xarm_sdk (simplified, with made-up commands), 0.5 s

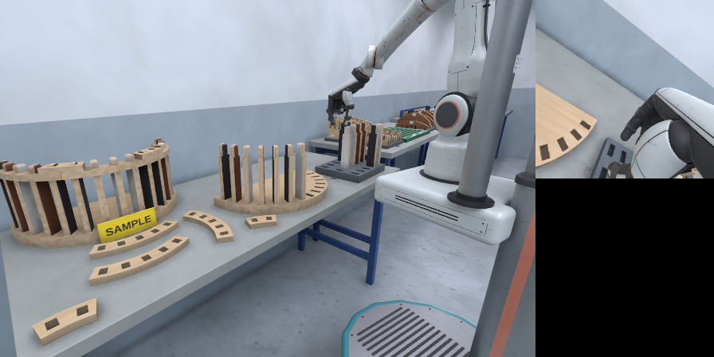R 597 -58 247, 0 1 -100, 98 20 1, 24, tips 22 35 177, 22 99 179, 9 62 105, -14 57 94, -30 56 84. Base. Camera -341 849 402, 83 -47 -31, -50 -87 -2
arm.set_servo_cartesian([597.2, -58.3, 246.9, 179.6, -0.8, 101.6])
arm.set_gripper_position(150)
arm.move_thumb(21.7, 34.7, 176.8)
arm.move_index(21.7, 98.5, 178.5)
arm.move_middle(9.0, 61.7, 105.3)
arm.move_ring(-14.3, 57.3, 93.8)
arm.move_little(-30.2, 55.6, 84.5)
base.move(0.0, 0.0, 0.0)

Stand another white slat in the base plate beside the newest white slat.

arm.set_servo_cartesian([644.0, -157.9, 244.9, 179.3, 0.1, 104.2])
arm.set_gripper_position(146)
arm.move_thumb(21.8, 34.8, 176.8)
arm.move_index(21.6, 98.0, 178.5)
arm.move_middle(8.4, 61.9, 104.7)
arm.move_ring(-14.4, 57.4, 94.0)
arm.move_little(-30.3, 55.7, 84.0)
base.move(0.0, 0.3, 0.0)
